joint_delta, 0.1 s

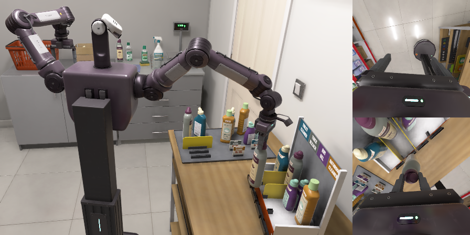R joints 29 143 -98 83 -39 51 -8, -51 -723 303, 1 0 -100, -86 51 -1, 37. L joints -6 145 18 100 -84 55 115, 413 358 478, 0 0 -100, 0 -100 0, 110. Torso joints 923. Base. Camera -1140 -447 959, 89 8 -45, 11 -99 3

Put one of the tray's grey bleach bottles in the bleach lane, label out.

R493485499472495512506496 L500499499500500499499500 B500500500
